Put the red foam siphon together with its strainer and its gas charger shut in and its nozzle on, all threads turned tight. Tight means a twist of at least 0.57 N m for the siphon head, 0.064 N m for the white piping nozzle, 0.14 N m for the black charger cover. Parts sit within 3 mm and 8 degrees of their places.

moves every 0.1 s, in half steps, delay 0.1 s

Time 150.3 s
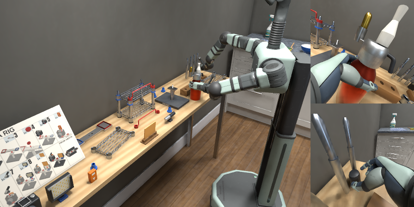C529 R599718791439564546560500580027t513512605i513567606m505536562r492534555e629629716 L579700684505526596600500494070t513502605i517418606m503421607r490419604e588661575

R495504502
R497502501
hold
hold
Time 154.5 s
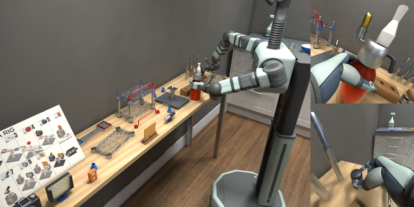C529 R612719791439564546561500580019t512518605i513560606m505538553r491536547e636627719 L579700684505526596600500494070t513502605i517418606m503421607r490419604e588661575

Rt500499500i500501500
Rt500499500i500501500
Rt500495500i500505500
Rt500492500i500508500m500499504r500499504
Rt500491500i499510500m500498506r501498505
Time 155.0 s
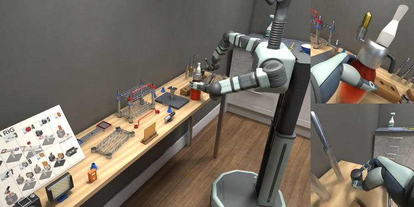C529 R612719791439564546561500580023t512515605i513563605m505538553r491536547e636627719 L579700684505526596600500494070t513502605i517418606m503421607r490419604e588661575

Rm500499507r501498506
Rm500500505r500499504
Ri500501500m500501504r500500503
Rm500500502r500500502
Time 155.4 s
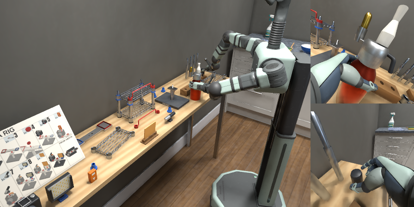C529 R612719791439564546561500580034t512507605i512571605m505537561r492534554e636627719 L579700684505526596600500494070t513502605i517418606m503421607r490419604e588661575

R504496495
R504494495r500500501
R504494495
R504492495
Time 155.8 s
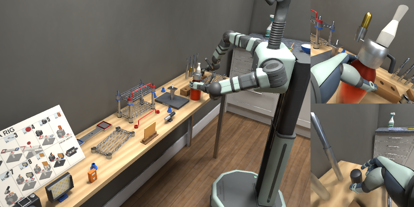C529 R612719791439564546561500580035t512507605i512571606m505536562r492534555e636626719 L579700684505526596600500494070t513502605i517418606m503421607r490419604e588661575

R506490496
R506488496500496496500
R506486496499490491500
R504484495498484484500
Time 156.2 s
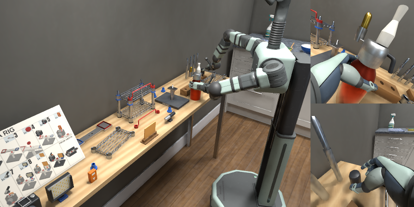C529 R613717790439566544558499582035t512507605i512571606m505536562r492534555e636624719 L579700684505526596600500494070t513502605i517418606m503421607r490419604e588661575

R506486496497480477500
R503484497496476474500
R503484497496474474500
R503484497496474474500
